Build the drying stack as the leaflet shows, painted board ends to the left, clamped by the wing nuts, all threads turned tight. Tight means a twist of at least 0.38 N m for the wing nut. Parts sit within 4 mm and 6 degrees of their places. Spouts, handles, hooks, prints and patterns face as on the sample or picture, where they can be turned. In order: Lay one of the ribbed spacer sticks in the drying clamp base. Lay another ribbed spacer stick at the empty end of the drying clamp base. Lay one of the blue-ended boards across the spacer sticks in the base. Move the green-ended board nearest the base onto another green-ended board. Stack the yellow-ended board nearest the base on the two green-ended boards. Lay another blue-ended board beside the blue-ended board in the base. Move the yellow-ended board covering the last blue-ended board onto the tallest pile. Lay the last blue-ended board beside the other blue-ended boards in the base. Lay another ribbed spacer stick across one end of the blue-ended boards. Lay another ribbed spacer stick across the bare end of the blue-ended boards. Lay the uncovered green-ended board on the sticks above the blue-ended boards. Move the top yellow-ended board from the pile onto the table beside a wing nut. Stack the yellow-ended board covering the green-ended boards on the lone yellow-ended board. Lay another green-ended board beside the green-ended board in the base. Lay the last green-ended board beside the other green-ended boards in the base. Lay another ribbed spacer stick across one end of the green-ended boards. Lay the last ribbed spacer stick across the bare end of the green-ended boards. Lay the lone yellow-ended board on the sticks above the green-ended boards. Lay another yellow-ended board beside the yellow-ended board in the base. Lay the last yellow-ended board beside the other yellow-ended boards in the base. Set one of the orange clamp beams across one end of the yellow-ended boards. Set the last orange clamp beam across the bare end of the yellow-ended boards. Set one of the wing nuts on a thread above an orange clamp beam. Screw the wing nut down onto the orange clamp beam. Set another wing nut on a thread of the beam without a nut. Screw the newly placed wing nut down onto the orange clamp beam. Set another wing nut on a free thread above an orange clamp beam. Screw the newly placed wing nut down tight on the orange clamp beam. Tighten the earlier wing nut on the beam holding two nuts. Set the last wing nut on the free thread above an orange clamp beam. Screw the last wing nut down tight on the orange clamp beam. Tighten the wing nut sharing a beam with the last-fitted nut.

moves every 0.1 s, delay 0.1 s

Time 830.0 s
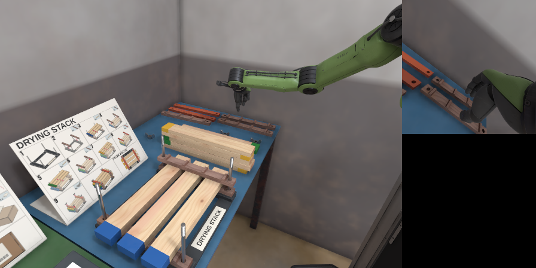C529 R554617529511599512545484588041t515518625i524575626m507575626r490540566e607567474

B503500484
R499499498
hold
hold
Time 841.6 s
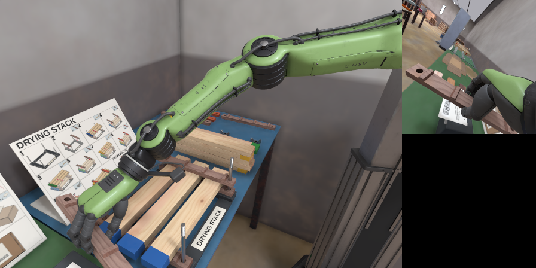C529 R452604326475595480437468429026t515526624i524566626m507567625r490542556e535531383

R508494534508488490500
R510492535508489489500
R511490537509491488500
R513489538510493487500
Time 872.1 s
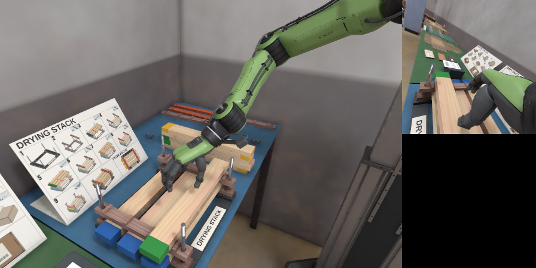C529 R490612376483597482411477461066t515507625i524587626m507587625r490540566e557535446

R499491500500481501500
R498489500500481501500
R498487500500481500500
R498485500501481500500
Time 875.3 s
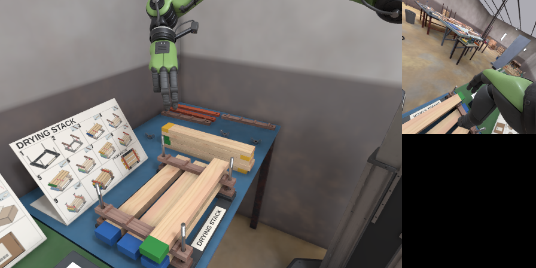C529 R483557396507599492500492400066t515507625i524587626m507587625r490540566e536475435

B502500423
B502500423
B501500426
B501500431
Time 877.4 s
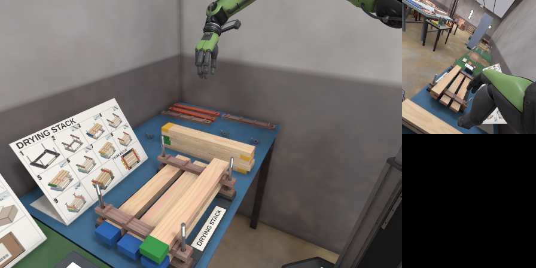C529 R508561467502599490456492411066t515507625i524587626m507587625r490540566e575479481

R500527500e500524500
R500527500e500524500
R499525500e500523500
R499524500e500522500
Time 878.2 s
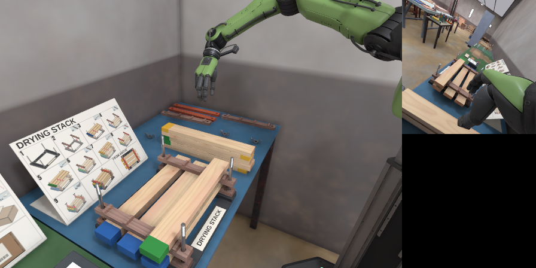C529 R508583467502600490456492411066t515507625i524587626m507587625r490540566e575499482

R499522500e500522500
R499524499e500522500
R499524499e500522500
R499522500e500522500
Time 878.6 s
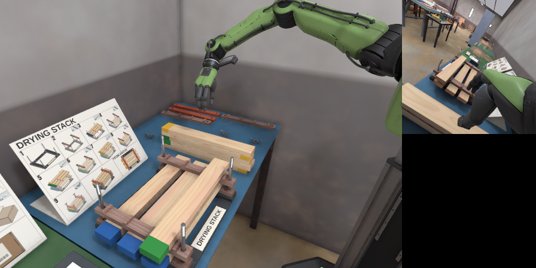C529 R508591467502600490456492411066t515507625i524587626m507587625r490540566e575509482

R499522500e500522500
R499523500e500522500
R499523500e500522500
R499523500e500522500
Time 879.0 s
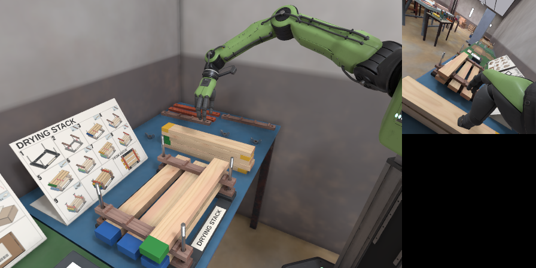C529 R508603467502600490456492411066t515507625i524587626m507587625r490540566e575519482

R499523500e500522500
R500522500e500522500
R500520500e500521500
R499516500e500519500
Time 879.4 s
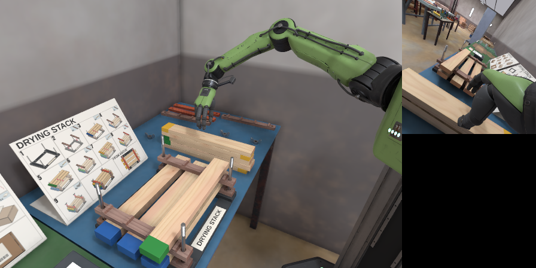C529 R508612467502599490456492411066t515507625i524587626m507587625r490540566e575529482

R499510499e500513500
R500505499
hold
hold
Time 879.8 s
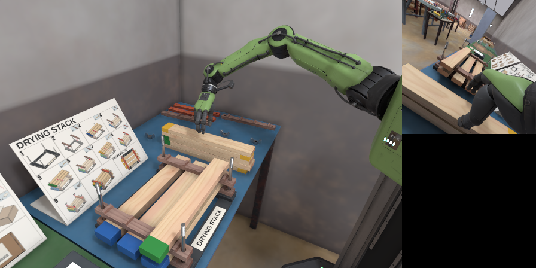C529 R507616467502599490456492411066t515507625i524587626m507587625r490540566e575535481

hold
hold
R500510499502500500500t500498500i500502500m500502500
R501518498505500500500
R500519498505501500500
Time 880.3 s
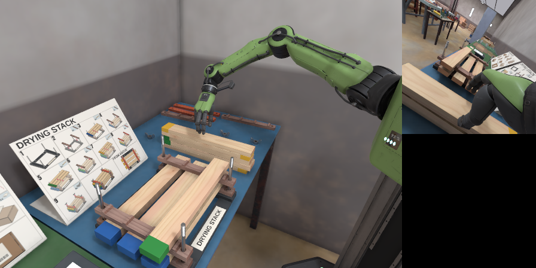C529 R508616467502599490456492411066t515507625i524587626m507587625r490540566e574535481

R500517499504502501500
R500515499503501502500
R501514499503501502500
R500509499502501501500
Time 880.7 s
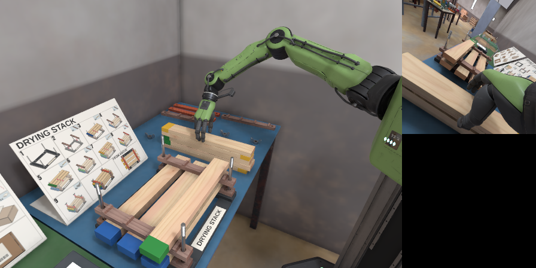C529 R508625467501600498454498411069t515505625i524589626m507589625r490540566e573536481

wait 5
R500500500
hold
hold
Rt500504500i500496500m500495500
hold
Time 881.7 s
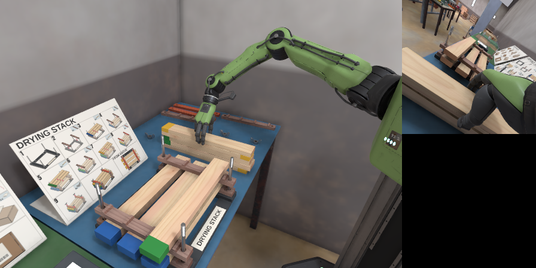C529 R508627467500600499454499411069t515505625i524589626m507589625r490540566e573536481

Ri500496500m500495500
Rt500503500i500496500m500495500
Rt500503500i500495500m500495500
Rt500503500i500495500m500499500
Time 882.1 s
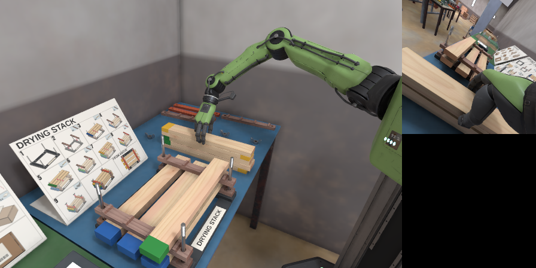C529 R508627467500600499454499411060t515509625i524584626m507583625r490540566e573536481

Rt500504500i500495500m500501500
Rt500499500i499500500m500499500
Rt501509499i499495499m500494499r500500499
Rt501520498i499490499m499489498r500500497
Rt502528495i499486498m499486497
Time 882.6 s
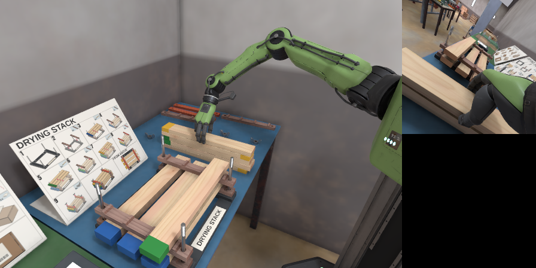C529 R508627467500600499454499411055t515511625i523580625m507581625r490540566e573536481

Rr500500497
Rt502529494i499485497m500485496r500500497
Ri499485498
Rr500500497
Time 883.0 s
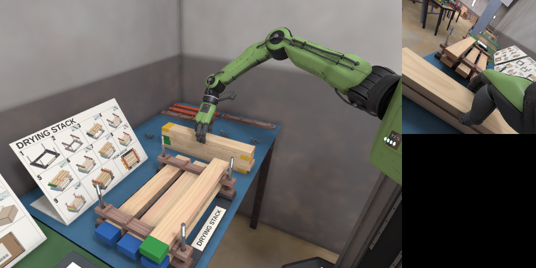C529 R508627467500600499454499411052t515513624i523579625m506580625r490540562e573536481

hold
Rr500501497
R500494500498499499500
R500485500496499499500
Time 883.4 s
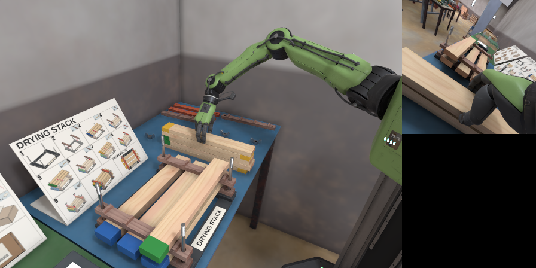C529 R508627467500600499454499411052t515513624i524579625m507579625r490541559e573536481

R499476501494499499500r500501498
R500470502493499498500
R501473505494499499500
R502483509496499499500
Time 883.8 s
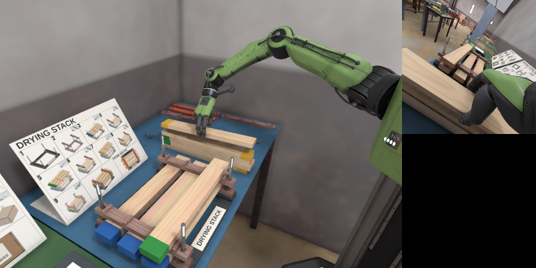C529 R508620467501600493455494411052t515513624i524579625m507579625r490542557e574535481

R505493518497500500500
R508501530498502501500
R512506540
R517509545501501501500
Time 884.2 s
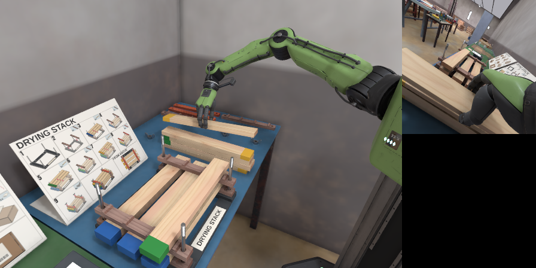C529 R510615475502599486455488412052t515513624i524579625m507579625r490542556e577538484

R520509546502500501500
R523508546504498501500
R521507538505498500500
R514506524504498499500
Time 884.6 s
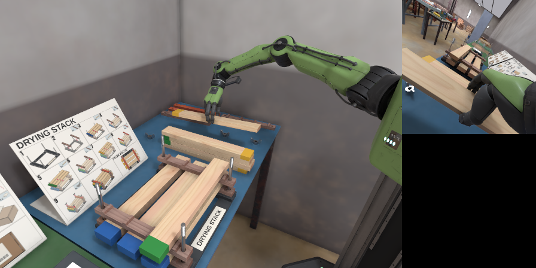C529 R519618495500599488455490411052t515513624i524579625m507579625r490542556e581545487

R507503512503499499500
hold
hold
hold
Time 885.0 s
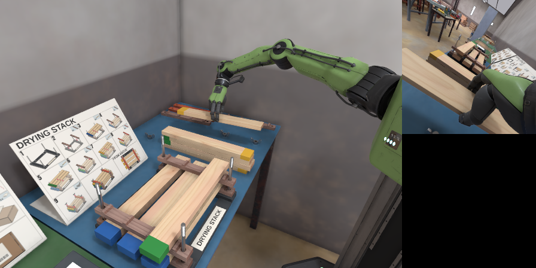C529 R523620502501600492456493410052t515512624i524579625m507579625r490542556e581547488

hold
R500502500
R500508500e500509500
R500516499e500518500
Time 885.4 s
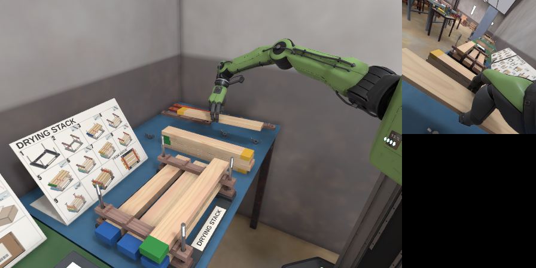C529 R523621502501600493456494410052t515512624i524579625m507579625r490542556e581547488

R500522500e500522500
R499526500e501522501
R500525500e501523501
R500523500e500523500
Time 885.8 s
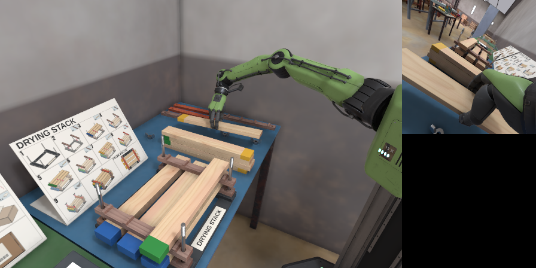C529 R523632501501600493456494410052t515512624i524579625m507579625r490542556e581555488

R499521500e500522500
R499516500e499521500
R499508500e499513500
R500501500
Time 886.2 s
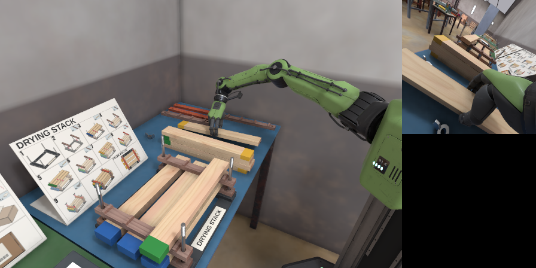C529 R523640502501600493456494410052t515512624i524579625m507579625r490542556e581565488

hold
hold
hold
R501506500500500501500
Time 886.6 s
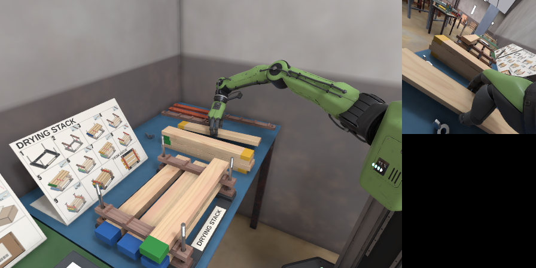C529 R523640502501600493456494410052t515512624i524579625m507579625r490542556e581566488

R501511499501501502500t501528495i499485498r500501500
R501513499502501502500
R500512499503501501500
R500511499503501500500
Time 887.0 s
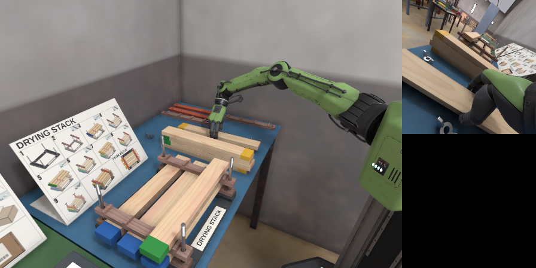C529 R523645501499600494455494411052t514512625i524579625m507579625r490543556e582567488

R500510500503501499500
R501506500
R500502499501500500500
hold
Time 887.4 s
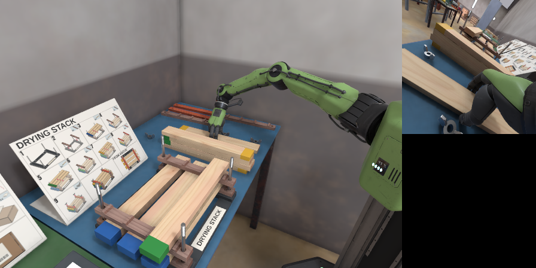C529 R523648501500600498454498411052t514512625i524579625m507579625r490543556e582568488

R500500500
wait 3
Rt501515498i500493499m500493498
Rt501500500i500499500m500499500
Rt500498500i500502500m500501500
Rt500498500i500503500m500503500
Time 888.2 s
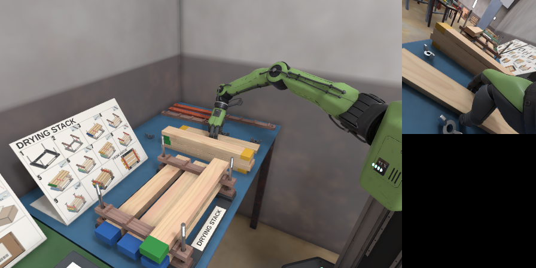C529 R523648501500600498455498411053t514511624i524579625m507580625r490543556e581568488

Rt500497500i500504500m500504500
Rt500496500i500505500m500505500r500499502
Rt501498500m500503500r500499505
Rt501500500r500499505
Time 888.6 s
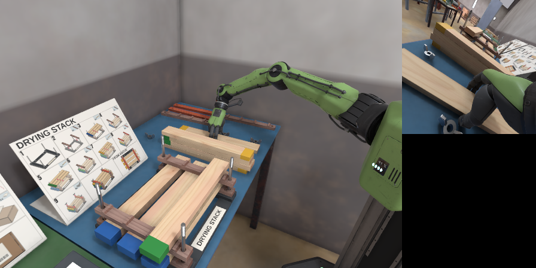C529 R523648502500600498455498411061t514507624i524584626m507584625r490543556e582568488

Rr500499506
Rr500499505
Rt500501500r500499504
hold
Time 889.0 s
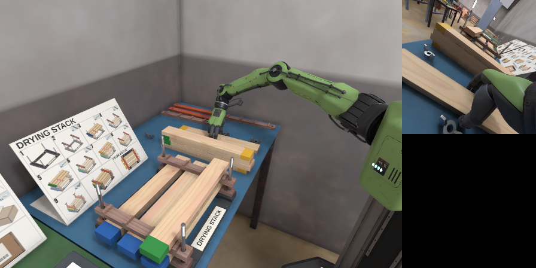C529 R523648501500600498455498411063t515507624i524586625m507585625r490541564e582568488

hold
R500491500498500499500
R500481500496499499500r500500501
R499473500495499499500
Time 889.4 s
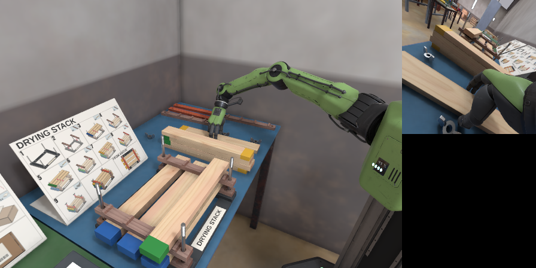C529 R523646502500600496455496411063t515508624i524586625m507585625r490541565e582568488

R498469499495499499500
R496470496496498499500
R492474491497497499500
R488477485498497499500
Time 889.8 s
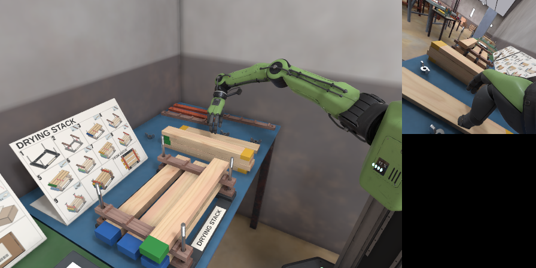C529 R522633500502599489457491410063t515508624i524586625m507585625r490541566e581565487

R484479478499497499500
R480483470500497499500
R477485463501497500500
R477488459501498500500
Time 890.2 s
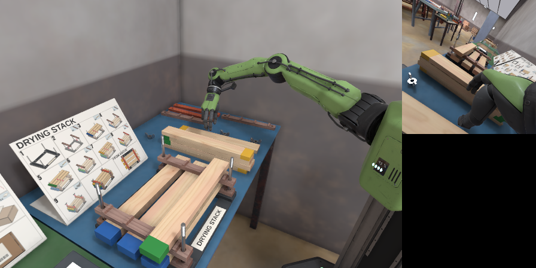C529 R515626492503599489460491409063t515508624i524586625m507585625r490541566e577559484

R479491456501500500500
R481493454501501500500
R483493455502502501500
R486493461502502502500
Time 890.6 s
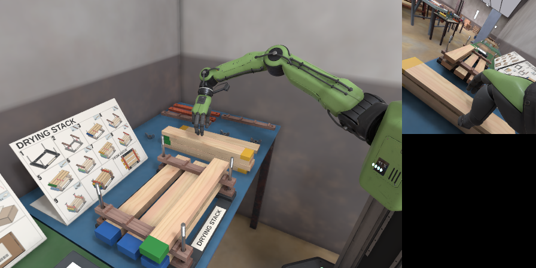C529 R504621471504600491461493408063t515508624i524586625m507585625r490541566e573551479

R489494469501503502500
R494496483
hold
R500500500
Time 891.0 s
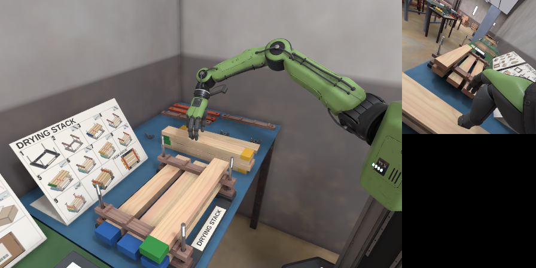C529 R500619460502600493458495409063t515508624i524586625m507585625r490541566e571545475

R500501500500500500500
hold
B499500499
B496500492
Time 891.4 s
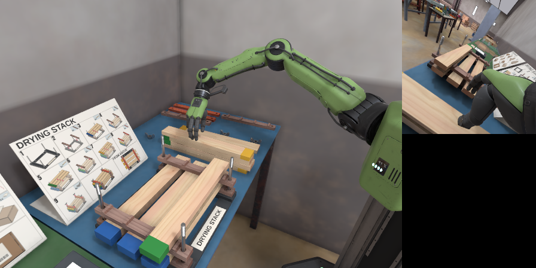C529 R500619460502600493458495409063t515508624i524586625m507585625r490541566e571545475

B491500484
B489500481
hold
hold
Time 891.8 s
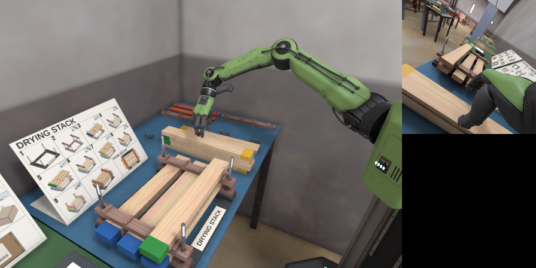C529 R506620466501600493455495411063t515508624i524586625m507585625r490541566e578545479

R497501498
hold
hold
hold
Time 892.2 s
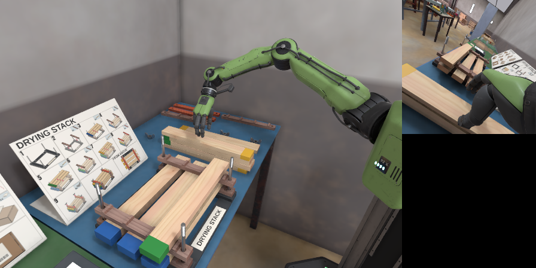C529 R507620467501600493455495411063t515508624i524586625m507585625r490541566e579545479

hold
R499501499t500499500i500501500m499501500
R500507500501500500500t500497500i500503500m499504500
R502513500502500500500
